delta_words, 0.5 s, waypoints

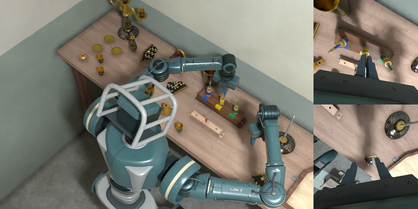R 401 1476 861, 1 100 0, 97 -1 23, 49. L 289 1530 1162, 1 100 1, 86 -1 -51, 5. Base. Camera 2559, -1 81 58, 100 2 0

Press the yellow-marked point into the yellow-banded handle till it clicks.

R right 2 down 1 away 2 tipaway 0 L right 2 down 1 tipleft 1 open 13 B500500500
